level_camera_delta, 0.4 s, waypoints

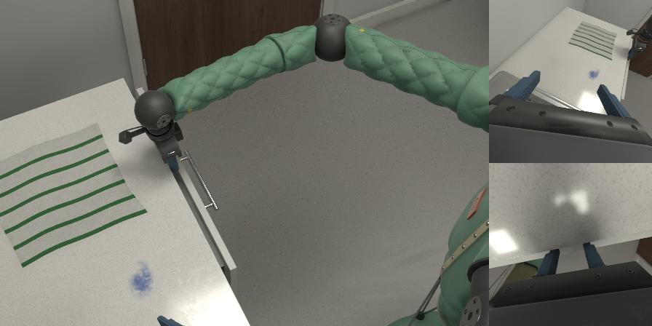R -184 1503 1045, 9 100 5, -43 0 90, 45. L -187 1245 471, -59 58 57, 73 7 68, 110. Camera 1491, 0 82 57, 100 0 0

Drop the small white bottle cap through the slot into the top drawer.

R509480505495500510503 L500500500500500500500
